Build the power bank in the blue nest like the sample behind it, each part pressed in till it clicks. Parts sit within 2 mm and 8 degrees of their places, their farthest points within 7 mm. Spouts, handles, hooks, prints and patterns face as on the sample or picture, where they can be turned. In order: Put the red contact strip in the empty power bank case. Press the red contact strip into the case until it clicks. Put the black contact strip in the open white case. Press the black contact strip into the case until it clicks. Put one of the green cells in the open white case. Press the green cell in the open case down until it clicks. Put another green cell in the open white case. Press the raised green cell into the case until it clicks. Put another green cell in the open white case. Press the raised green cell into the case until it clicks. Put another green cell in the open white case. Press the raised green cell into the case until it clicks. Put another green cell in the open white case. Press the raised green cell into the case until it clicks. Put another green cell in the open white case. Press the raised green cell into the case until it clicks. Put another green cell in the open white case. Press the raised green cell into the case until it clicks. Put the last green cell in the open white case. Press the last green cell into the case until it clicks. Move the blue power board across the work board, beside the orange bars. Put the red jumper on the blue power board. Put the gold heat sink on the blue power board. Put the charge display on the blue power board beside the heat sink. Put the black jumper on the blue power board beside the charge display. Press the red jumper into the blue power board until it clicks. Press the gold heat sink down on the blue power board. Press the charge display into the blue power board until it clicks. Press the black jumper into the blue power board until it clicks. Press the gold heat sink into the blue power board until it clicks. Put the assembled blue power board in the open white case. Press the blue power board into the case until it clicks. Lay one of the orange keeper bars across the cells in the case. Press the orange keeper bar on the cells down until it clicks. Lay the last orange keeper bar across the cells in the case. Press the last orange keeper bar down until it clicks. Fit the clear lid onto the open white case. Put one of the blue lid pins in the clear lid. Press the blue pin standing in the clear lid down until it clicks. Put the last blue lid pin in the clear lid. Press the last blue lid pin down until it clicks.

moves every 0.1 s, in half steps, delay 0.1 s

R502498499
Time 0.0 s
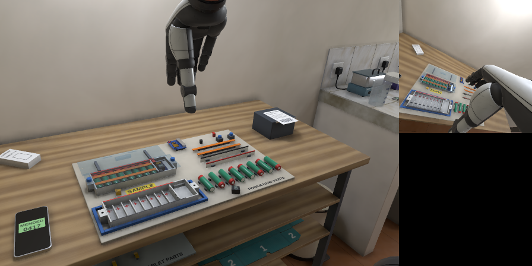C527 R494554404500600500476501597136t521485675i530648677m506649678r482650673l460647646e581505302

B504498500
B516491500
B530483500
B540478500
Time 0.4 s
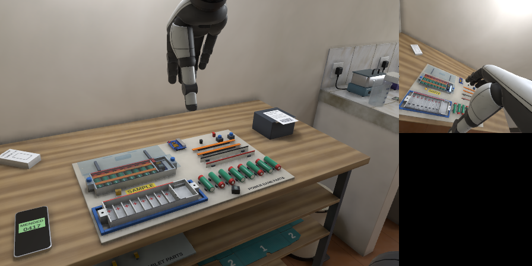C527 R495553408501600500476500597136t521484675i530648677m506649678r482650673l460647646e581505305

B543476500
B540478500
B530484500
R501498496 B516492500
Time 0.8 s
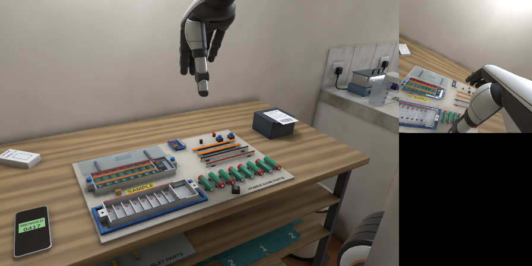C527 R501554431500600499476501597136t521484675i530648677m506649678r482650673l460647646e587505329

hold
hold
hold
hold
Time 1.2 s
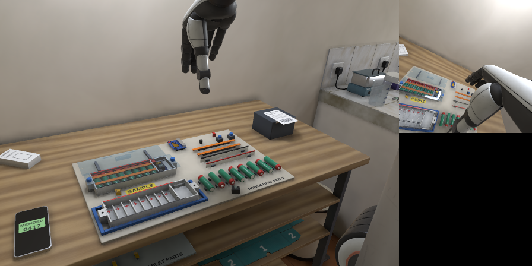C527 R501553431500600500476501597136t521484675i530648677m506649678r482650673l460647646e587505329

hold
hold
hold
R502504499
R502516499e500516500
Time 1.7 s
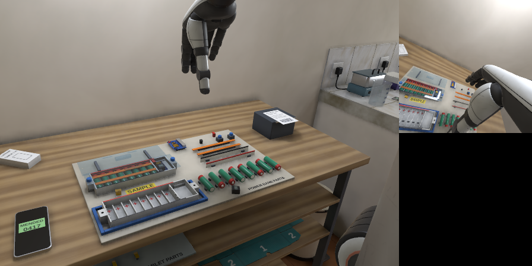C527 R501554431500600500476501597136t521484675i530648677m506649678r482650673l460647646e588505329

R502530499e500534500
R502542499e500542500
R502550499e502542499
R502548499e500542500
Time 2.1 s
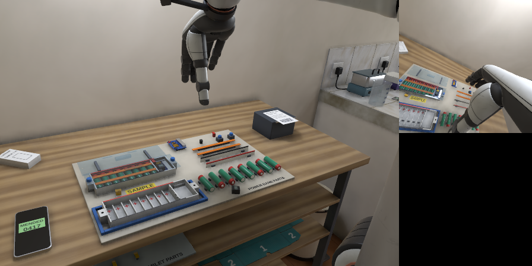C527 R501563431500600499476501597136t521484675i530648677m506649678r482650673l460647646e588514329

R502542499e500542500
R503536501e500540500
R503538501e500540500
R502538499e500540500
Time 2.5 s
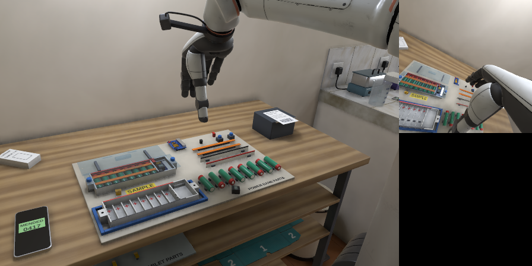C527 R501571431500600499476501597136t521484675i530648677m506649678r482650673l460647646e588521329

R502538499e500540500
R502534499e498540501
R502522499e499536503
hold
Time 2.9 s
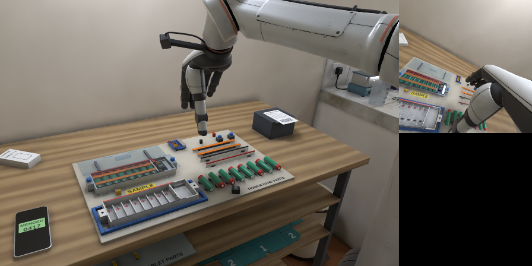C527 R501579431500600499476501597136t521484675i530648677m506649678r482650673l460647646e588529329

hold
hold
hold
hold
hold
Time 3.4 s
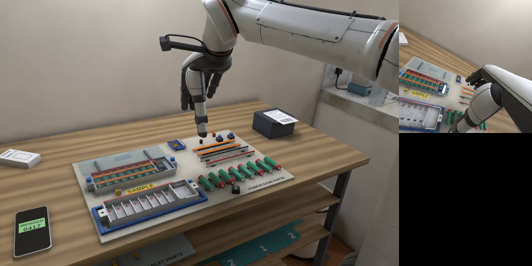C527 R501580431500600499476501597136t521484675i530648677m506649678r482650673l460647646e588532329

Ri501500500r500495501
Ri502500500m501500500r500467498l502482507
Ri503500500m502500500r502420471l506440504
Rm503500500r503419436l510414471
Rr502453429l507436435
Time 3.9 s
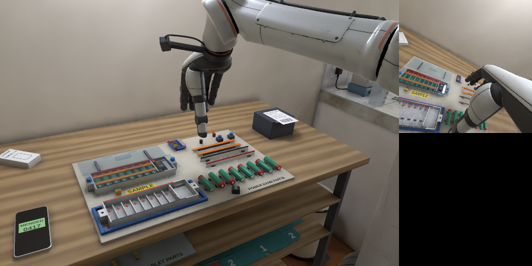C527 R501580431500600499476501597136t521484675i533648677m507649678r484583655l465599653e588532329

Rr501489461l503475442
Rr501499490l500500474
Rr501500497l501500495
R503500501t500504501i501493501m500496500r501501494l501500495
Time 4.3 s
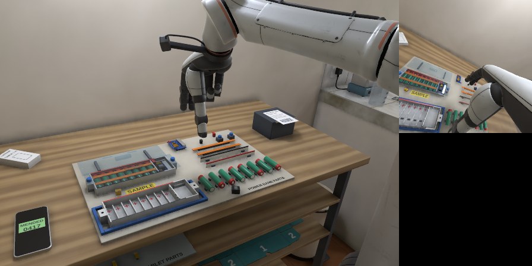C527 R501580431500600499476501597136t521484675i533648677m509649678r486556600l469555589e588532329

R503502503t500509501i501488501m500491500r500501494
R506504506500498500500t500512501i500487500m500488500l500501497
R512506509t500513500i500489500m500488500
R516510514503498501500t500512500i500488500m500488500
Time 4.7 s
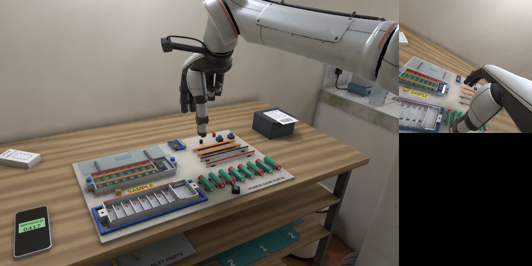C527 R502581432500600499475501597119t522496677i534634678m509638678r486557594l470555584e587532329

R519512517503496501500t500512500i500488500m500488500
R521514518503496501500t500513500i500488500m500488500
R522514520503496501500t500512500i500488500m500488500
R523516522503496501500t500511500i500488500m500488500
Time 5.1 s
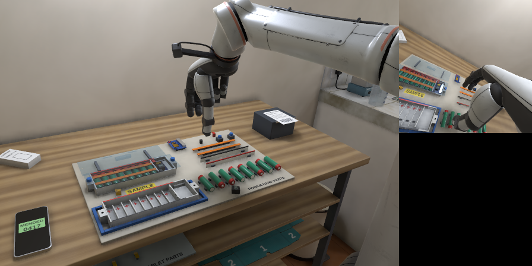C527 R506584436500600501472499596087t522512677i534618678m509622678r486557594l470555584e588532328

R520514520503494501500t500510500i500488500m500488500
R520514520t500510500i500488500m500488500
R522514520502496499500t500509500i500488500m500488500
R521516518503496501500t500509500i500488500m500488500
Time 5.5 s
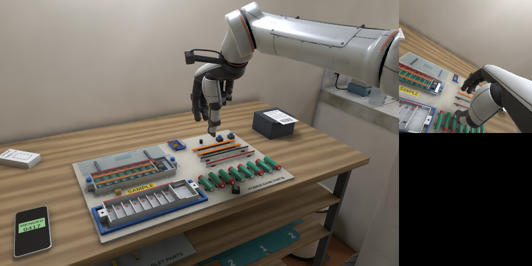C527 R510587441499600502469498595057t522525677i534602678m509606678r486557594l470555584e587532327

R522516520503496501500t500510500i500488500m500488500
R522514520503496501500t500510500i500487500m500488500
R520516520503496501500t500510500i500494500m500488500
R519516518503496501500t500511500i500495500m500495500
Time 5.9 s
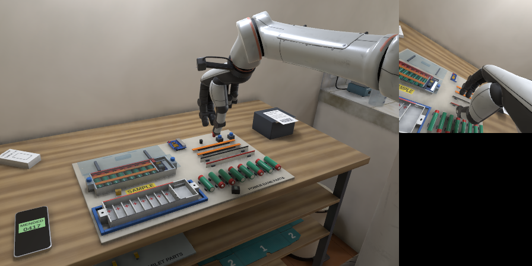C527 R515591446498600503465496594027t522539677i534585678m509588678r486557594l470555584e586532326

R521516518502496499500t500511500m500495500
R521516518502496499500t500506498i499494498m500495498r500500499l500500499
R520518520503496501500t499500500i500499500m500499500r500501500l501500500
R520518520503496501500t500501500i500499500m500499500r500500501
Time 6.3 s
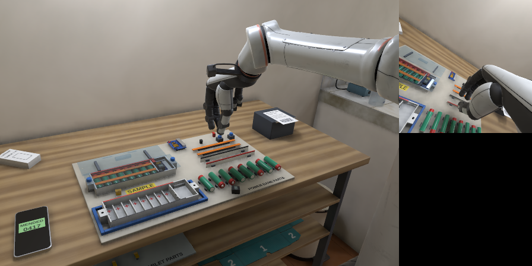C527 R519594450498600504462496592012t522549676i533581677m509582677r486557593l470556584e585532326

R521518518503496501500t501515496i499495498m500494498r500500498l500500498
R521516518503496501500t500500501i500501500m501500500r500500499l500500499
R519518518503496501500t499497501m500502501r500500501l500500501
R519518518503496501500t499494502
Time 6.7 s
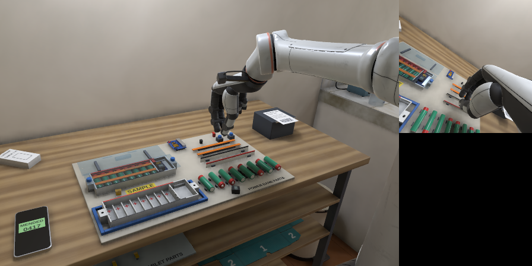C527 R523599454497600505459494591007t522553676i533580677m509581677r486557592l470556583e583532327

R519518518503496501500r500500501
R519518517502496499500
R519520518502496499500
R519520517503496501500
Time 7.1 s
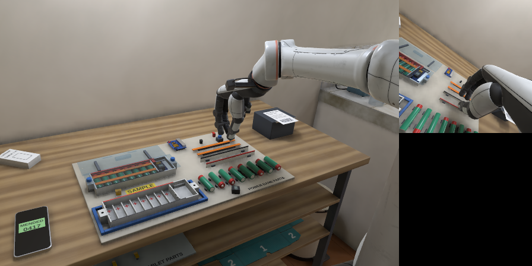C527 R527603458497600506456493589012t521550677i534583678m509583678r486557594l470556585e582531329

R519522517
R518522515503498501500
R519522517503496501500
R518522515
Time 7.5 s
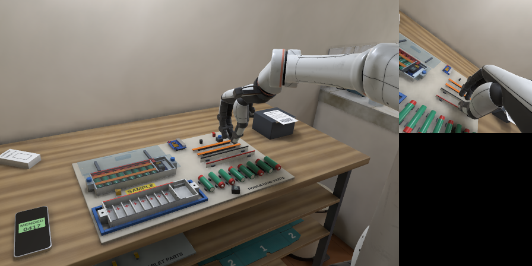C527 R531609462495600508453491588012t521550677i534583678m509583678r486557594l470556585e580531332

R516524515500496500500
R514524514502496499500
R513526512503498501500
R514526510501498502500
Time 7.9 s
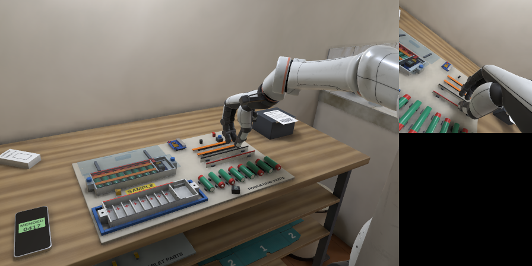C527 R534613466495600508451490587012t521550677i534583678m509583678r486557594l470556585e579531335

R512528509
R509528507502498499500
R506522504
R503518501
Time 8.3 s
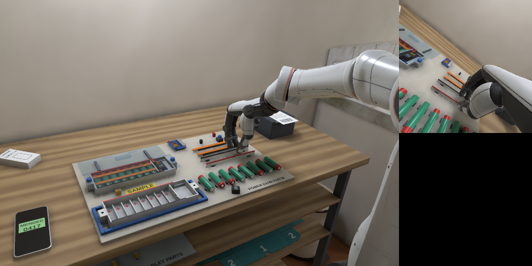C527 R536620468495599509450490586012t521550677i534583678m509583678r486557594l470556585e578531338

R502512499
R500508500
hold
hold
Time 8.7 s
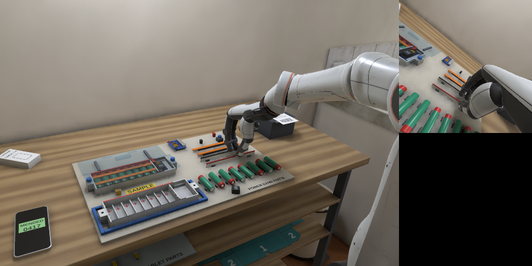C527 R536623468495599509450490586012t521550677i534583678m509583678r486557594l470556585e578531339

R501498497
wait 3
R502498499
R501498497
hold
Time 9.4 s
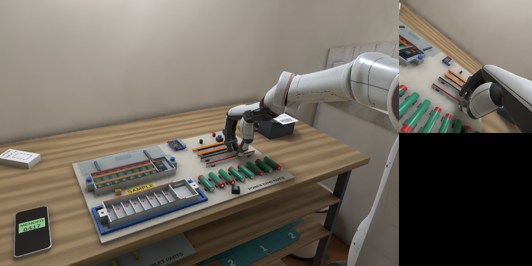C527 R536622468495599509450490586012t521550677i534583678m509583678r486557594l470556585e578531339

hold
R495502498
R489506493499500503500
R485508493
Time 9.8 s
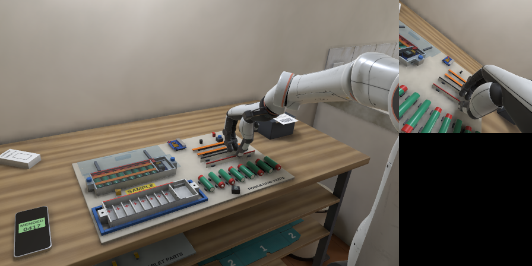C527 R535623467495599509450490586012t521550677i534583678m509583678r486557594l470556585e578531339

R487510494
R492516495
R499520496
R500516500
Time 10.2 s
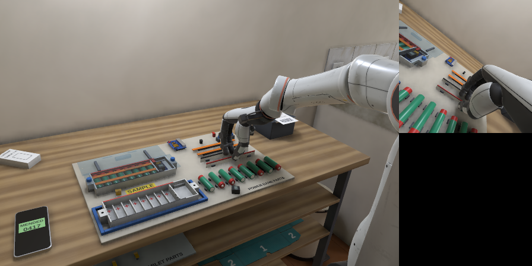C527 R533625466494599508450490586012t521550677i534583678m509583678r486557594l470556585e578531340

R502510499
hold
hold
R500504500t500502500i500497500m500497500
Rt500505500i500495500m500495500
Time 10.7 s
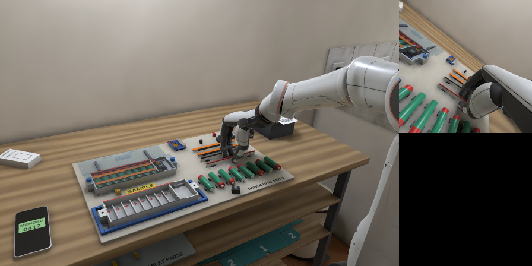C527 R533627466494599508450490586011t521550676i534583678m509583678r486557594l470556585e578531340

Ri500495500m500495500
Rt500506500i500495500m500495500
R500506500500500500500t500507500i500495500m500495500
Rt500508499
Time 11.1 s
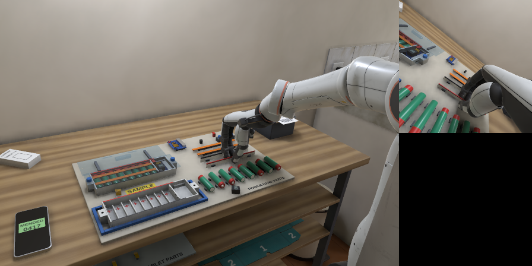C527 R533627466494599508450490586005t521551677i534577678m509577678r486557594l470556585e578531340

Rt500506498i500499499m500499499
Rt501508497i499497498m500498498r500500497l500500498
Rt501512496i499496498m500496498r500500496l501500496
Rt501513496i498495499m500495498r500500496l501501496
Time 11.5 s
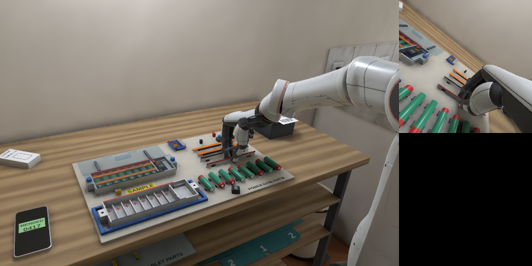C527 R533627466494600508450490586000t521554677i534575678m509575678r486557592l470556583e578531340

Ri498494498r500500496l501501496
R500504500t501512496r500500496l501501496
R500500500r500500496
R500496500i499495498m499495498r500501496l500501497
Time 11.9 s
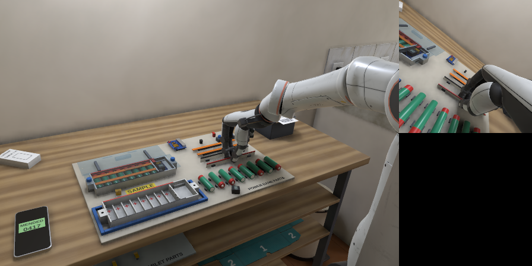C527 R533628466494599508450490586000t521555677i533574678m509574678r486557588l470557579e578531340

R499490498r500501496l500501497
R501484497
R502480499r499501497l500501497
R499482498
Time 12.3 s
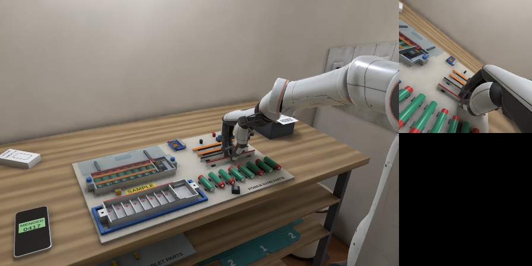C527 R532626466494599508450490586000t521556677i533575678m509575678r486558583l470558575e578531339

R483484483r499502498l500501498
R462486467502500499500
R440486447504500501500
R425486434504498501500r500502499
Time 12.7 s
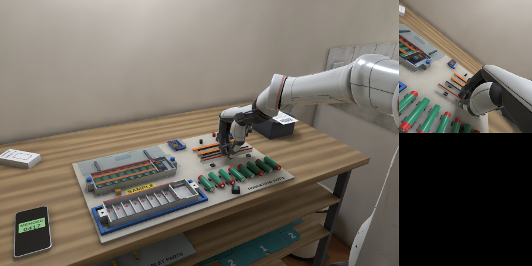C527 R528623462494599509450489586000t521556677i533575678m509575678r486559580l469559572e579531336

R415486424504498501500
R415486422505500502500
R415488422505500502500
R413490423503500503500
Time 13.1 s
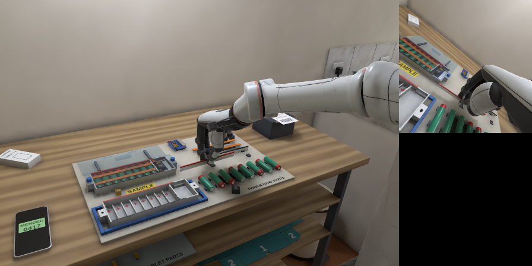C527 R511620447494599513449486585000t521556677i533575678m509575678r486561580l469559572e585532327

R413492423503500503500
R409492420503500501500
R409494420503498501500
R411498424503498501500
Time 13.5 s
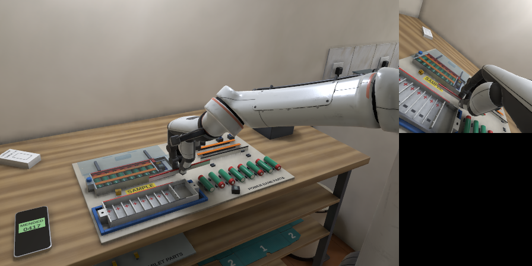C527 R489617428494598518450481584000t521556677i533575678m509575678r486561580l469559572e591532329

R419500429503500503500
R434502441503500503500
R456508461
R475512477
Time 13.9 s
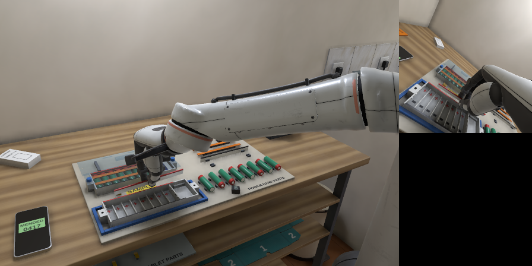C527 R473617415493597522450478584000t521556677i533575678m509575678r486561580l469559572e588531334

R490508491
hold
hold
hold
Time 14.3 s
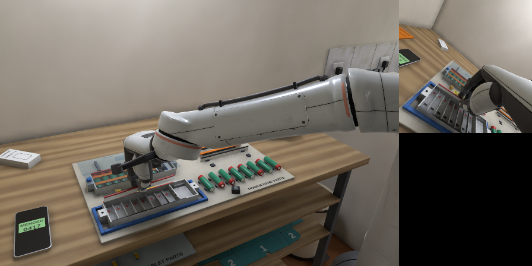C527 R470619412493597522450478584000t521556677i533575678m509575678r486561580l469559572e586531335

hold
hold
Rt500511497m500494497
R503498501
hold
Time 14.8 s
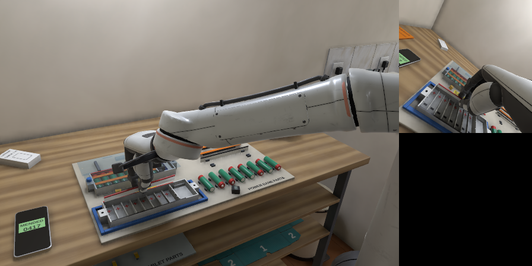C527 R470619412493597521450478584000t521556677i533575678m509575678r486561580l469559572e586531335

hold
R499506504499500498500
R498514507497502497500
R500516506
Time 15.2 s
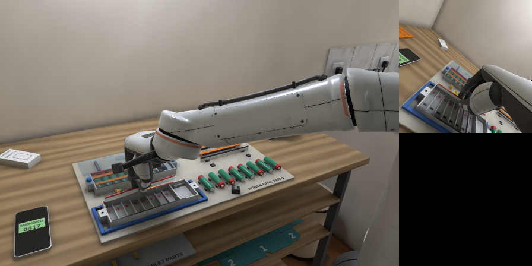C527 R470620413494598521450479584000t521555677i533575678m509575678r486561580l469559572e586531335

R501510504
R501504502
R499502503499500503500
R501502504496500506500
